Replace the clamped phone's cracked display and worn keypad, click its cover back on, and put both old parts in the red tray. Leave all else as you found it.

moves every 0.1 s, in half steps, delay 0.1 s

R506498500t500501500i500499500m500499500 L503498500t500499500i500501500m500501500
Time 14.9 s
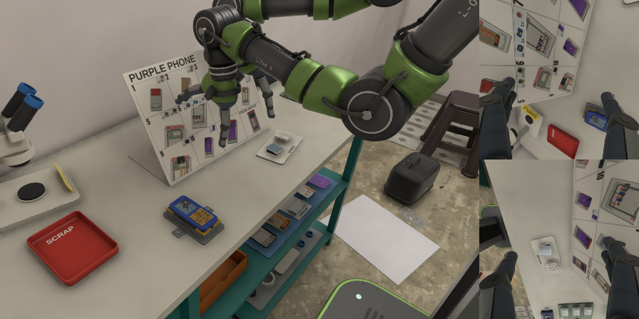C536 R511606459500600500421500562126t500425646i512574647m488574647e579527454 L483606434462588529569548446126t500575645i512426647m488426647e560559375

R504500501500502503500t500509500i500491500m500491500 L504498499500502500500t500491500i500509500m500509500
R504504504501506504500t500512500i500488500m500488500 L506500497500506503500t500488500i500512500m500512500
R508510506500514506500t500511500i500489500m500489500 L511504494499512504500t500489500i500511500m500511500
R516514510500522506500t500510499i500490499m500490499 L516506490497518506500t500489500i500511500m500511500
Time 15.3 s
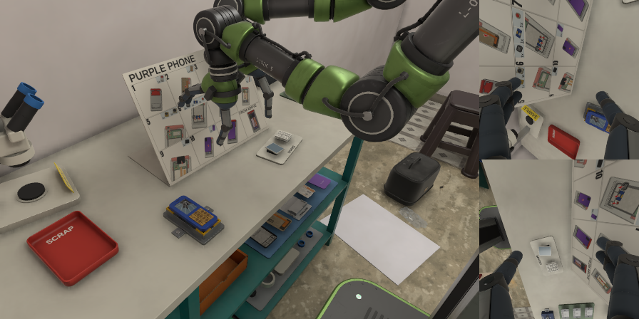C536 R511607459499600501423499564108t500436646i512562647m488562647e581529455 L483607434463588530567548444109t500564646i512438647m488438647e561560374

R527522513500530506500t500511500i500489500m500489500 L521510485494526506500t500489500i500511500m500511500
R538526516501538504500t500511500i500489500m500489500 L526514483494534506500t500489500i500511500m500511500
R549528519500544503500t500512500i500488500m500488500 L528516480493540507500t500489500i500511500m500511500
R559530520499548501500t500511500i500489500m500489500 L531520478491544508500t500489500i500511500m500511500
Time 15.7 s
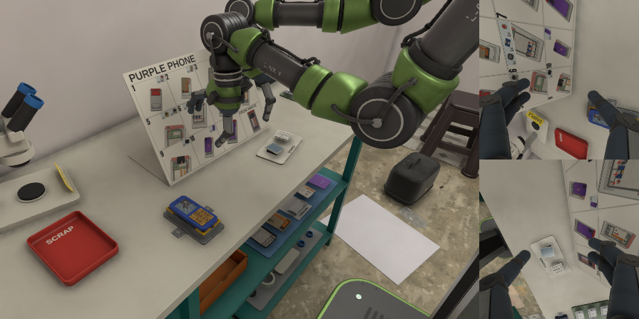C536 R516612462496600501438497579082t500450646i512549647m488549647e591539456 L487609431466587534554548431083t500551646i512451647m488451647e565561371

R566530522497548500500t500511500i500489500m500489500 L531520478489546508500t500500499i500500499m500500499
R572528519497546497500t500511500i500488500m500488500 L533520476487546507500t500486498i500511499m500511499
R575526519497544494500t500512500i500488500m500488500 L531518478486546506500t500496500i500504500m500504500
R575526519497544494500t500512500i500488500m500488500 L531518478487546504500t500498500i500502500m500502500
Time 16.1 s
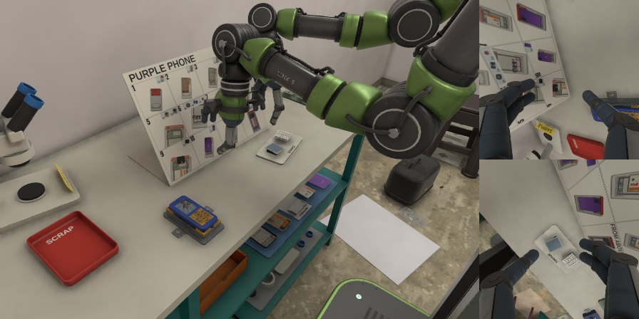C536 R528617465498600501463498593055t500463646i512535647m488535647e605550456 L492613427472589537531545416063t500540645i512460646m488460646e570563367

R572526519499546496500t500505500i500497500m500497500 L530518479486546506500t500501500i500501500m500501500
R566526519499548499500t500514496i500489497m500489497 L530520479484546504500i500501500m500501500
R562524520499548499500t500505500i500495500m500495500 L530518479483546503500t500499500i500501500m500501500
R562524520500548500500t500513497i500489498m500489498 L530518479483544503500
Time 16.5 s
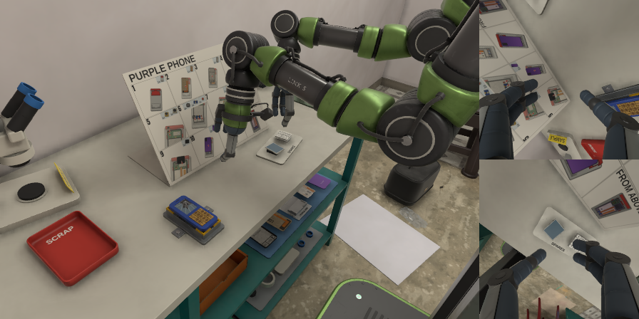C536 R539621469500600500490500600032t500476644i512525646m488525646e618557455 L497616424480591536505537407064t500541645i512460646m488460646e574564364

R561522522500548500500t500525489i500479493m500479493 L530516479482544501500
R561522519500548500500t500497501i500501501m500501501 L530518479482544501500
R559520520500548500500 L528518480480544500500
R561518522500548500500 L528518480479544501500
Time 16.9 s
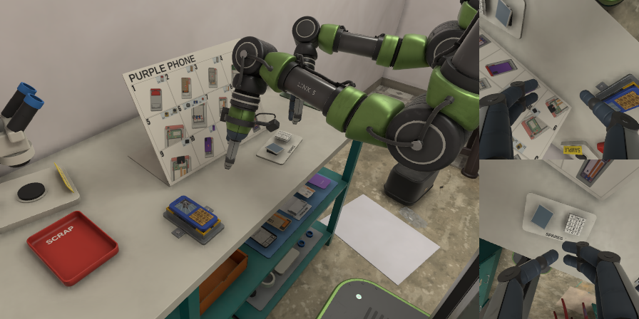C536 R550625472500600500519500598021t500481644i512519646m488519646e630562452 L502620420489595530479527406064t500541645i512460646m488460646e577565362

R561516522500548500500i500505501m500505501 L528518480477544500500
R562514520500548500500 L528518480477544500500
R561514519501548501500 L527516482477542500500
R561512519501548501500 L527516482476540498500
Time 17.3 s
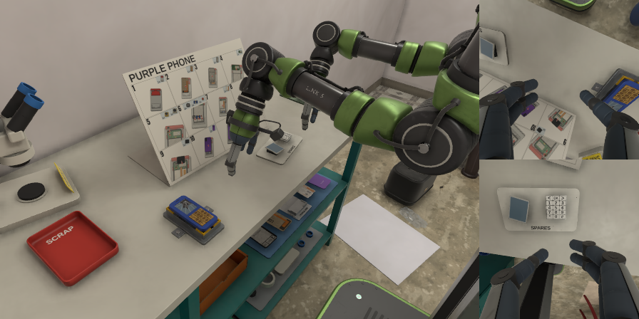C536 R560628476500600500546500589033t500475645i512524647m488524647e642564448 L507623417495598519455515412064t500541645i512460646m488460646e579565361

R556510517500546500500 L526516483476538498500
R551506517500542500500 L524516485479534498500
R542504514500536500500 L521512487482530498500
R537502512501530499500 L517510489484524499500
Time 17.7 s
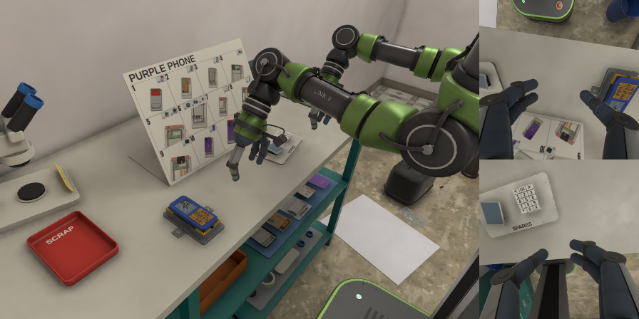C536 R569630479500600499568501574033t500474645i512524647m488524647e651565443 L511626414499600506437504422064t500541645i512460646m488460646e581565360

R528500509501522499500 L514506492487518499500
R523500506500516500500 L510504493492512500500
L507502496496508499500
R507500501500504500500
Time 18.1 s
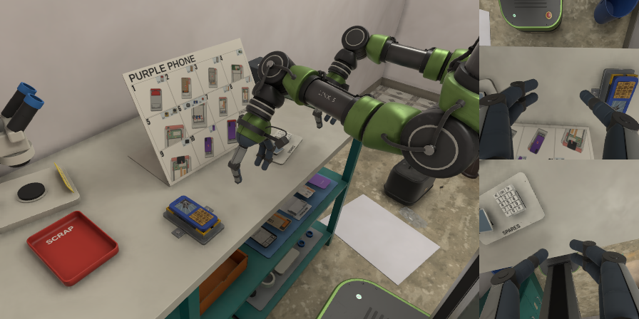C536 R573630481500600499575501566033t500474645i512524647m488524647e655565441 L513627412500600500431500428064t500541645i512460646m488460646e581565360

R503500500 L501500499
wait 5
R503498497 L503498497
hold
hold
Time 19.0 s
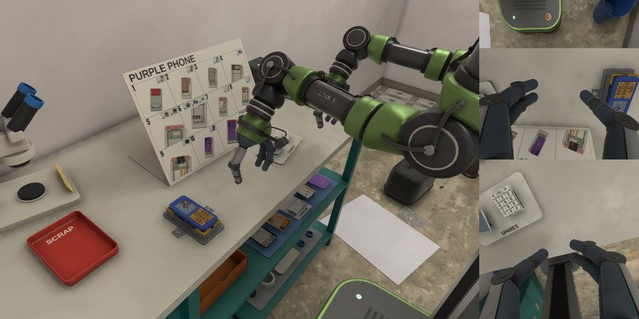C536 R573630481500600500576500565033t500474645i512524647m488524647e655565440 L513627412500600500430500428064t500541645i512460646m488460646e581565360

hold
B501501501
B506508504
B514521509
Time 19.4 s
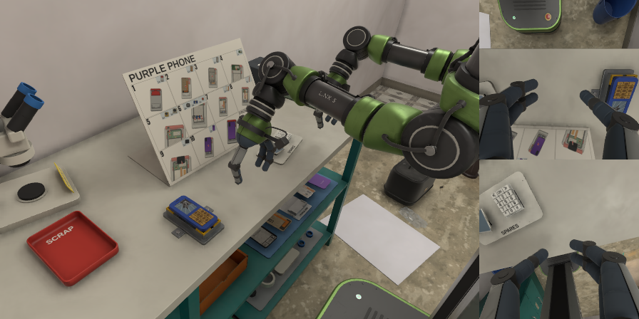C536 R572630480500600499575501566033t500474645i512524647m488524647e653565440 L512626411500600500431500428064t500541645i512460646m488460646e580565359

B523534514
B528542518
R487500493501500499500 B530544520
B528541519
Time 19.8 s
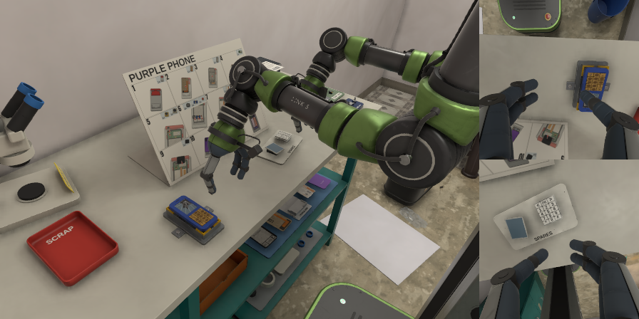C536 R547630470500600500572500569033t500474645i512524647m488524647e631565435 L491627398501600500434500425064t500541645i512460646m488460646e563565350

B522532514
B512518508
hold
hold
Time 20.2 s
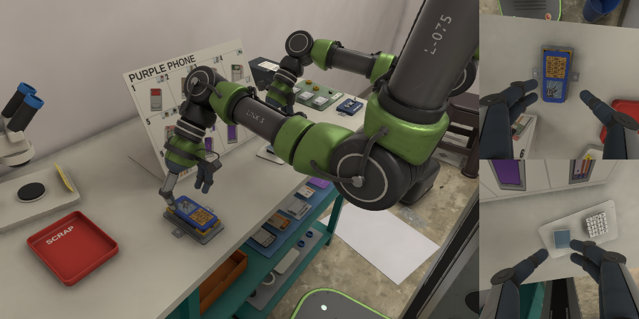C536 R533630463501600500570500572033t500474645i512524647m488524647e620565430 L479627390501600500437501423064t500541645i512460646m488460646e553565344

hold
hold
hold
hold
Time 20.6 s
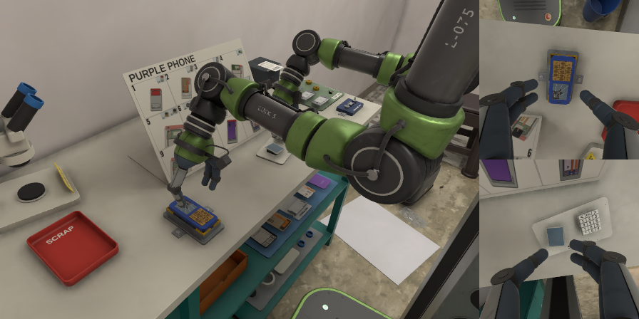C536 R536630465500600500570501571033t500474645i512524647m488524647e620565431 L482627392500600500436500423064t500541645i512460646m488460646e553565344

hold
R504498499
hold
hold
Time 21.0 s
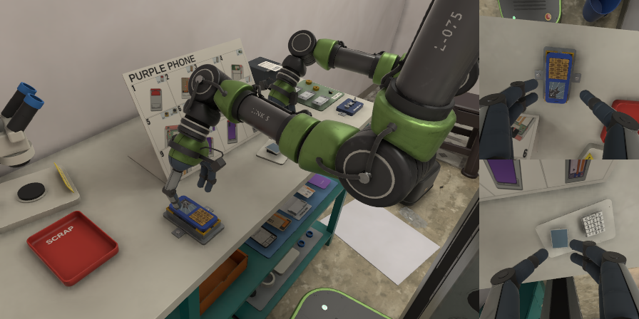C536 R535630464500600500570500571033t500474645i512524647m488524647e620565431 L481627391500600500437500423064t500541645i512460646m488460646e553565344

hold
hold
L499506501
L499514501
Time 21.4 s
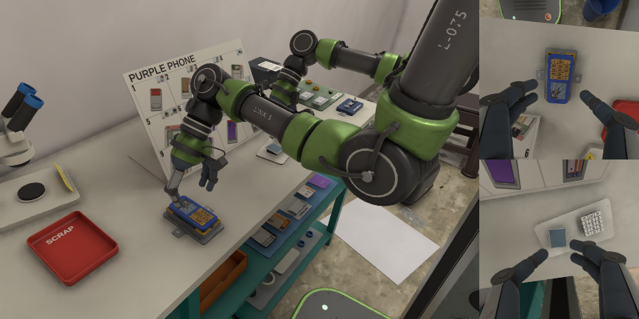C536 R535630464500600500570500571033t500474645i512524647m488524647e620565431 L481627391500600500436500423064t500541645i512460646m488460646e553565344

L501530501
L501544501
L501550501
L501548501
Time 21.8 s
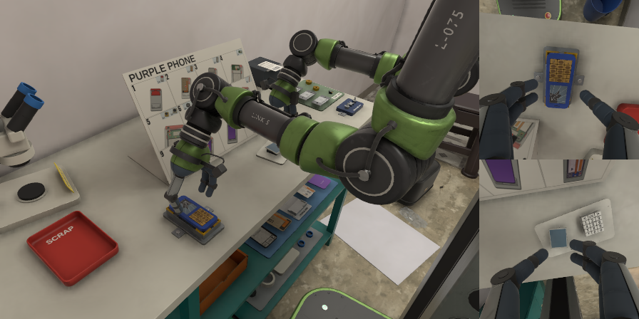C536 R535630464500600500570500571033t500474645i512524647m488524647e620565431 L481634392501600500436500423064t500541645i512460646m488460646e552565345

L503540500
L501532499
L501524499
L501516499
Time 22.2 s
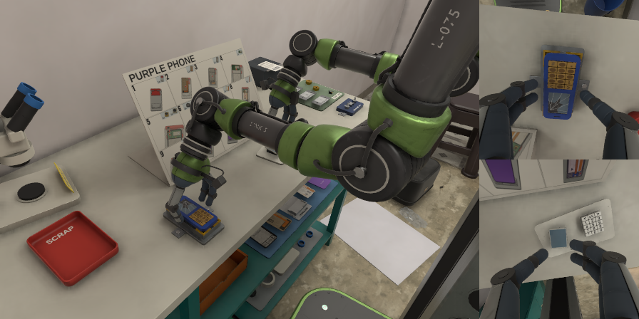C536 R535630464500600500570500571033t500474645i512524647m488524647e620565431 L481640392501600500436500423064t500541645i512460646m488460646e551565346

hold
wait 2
Lt500496500i500504500m500504500
Lt500495500i500505500m500505500
Lt500495500i500505500m500505500
